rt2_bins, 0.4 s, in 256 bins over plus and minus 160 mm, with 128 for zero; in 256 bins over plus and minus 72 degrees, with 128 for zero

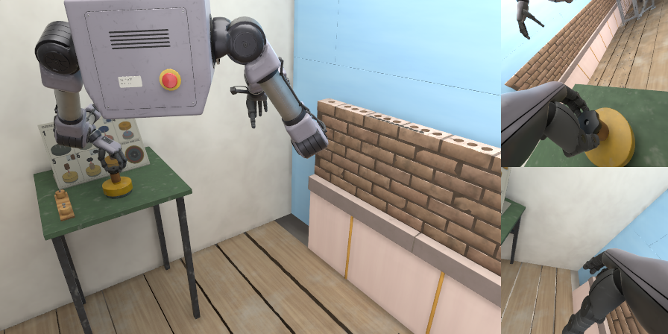R 447 -249 1160, 4 -1 -100, 100 -2 4, 96, tips 15 -12 123, 26 105 124, 5 106 125, -16 106 122, -40 102 103. L 480 342 966, 0 -1 -100, 13 99 -1, 41, tips 18 -18 124, 23 -76 125, 5 -73 124, -12 -43 56, -28 -40 51. Base. Camera -888 -205 1607, 90 -2 -44, -4 -100 -4

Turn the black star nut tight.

0 128 128 128 128 128 128 0 128 128 128 128 128 128 128 128 128 128 128 128 128 128 128 128 128 128 128 128 128 0 128 172 132 131 95 128 128 93 132 125 83 179 120 90 173 128 128 128
